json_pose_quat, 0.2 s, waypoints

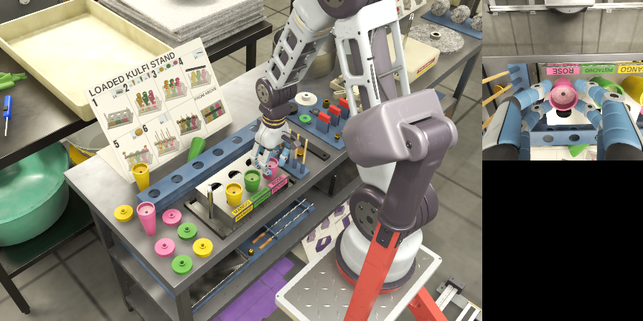R 611 -72 109, 0 1 -100, 0 100 1, 32, tips 19 -23 147, 18 25 147, -18 25 146, -18 -24 147. Camera 36 609 992, 51 -50 -70, -70 -72 0
{"arm": {"position": [0.611, -0.072, 0.109], "rotation": [0.000, -0.001, 1.000, 0.003], "gripper": 0.032, "thumb": [0.019, -0.023, 0.147], "index": [0.018, 0.025, 0.147], "middle": [-0.018, 0.025, 0.146], "ring": [-0.018, -0.024, 0.147]}}

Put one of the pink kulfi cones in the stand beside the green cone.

{"arm": {"position": [0.611, -0.072, 0.110], "gripper": 0.045, "thumb": [0.019, -0.030, 0.147], "index": [0.018, 0.031, 0.147], "middle": [-0.018, 0.032, 0.146], "ring": [-0.018, -0.030, 0.147]}}
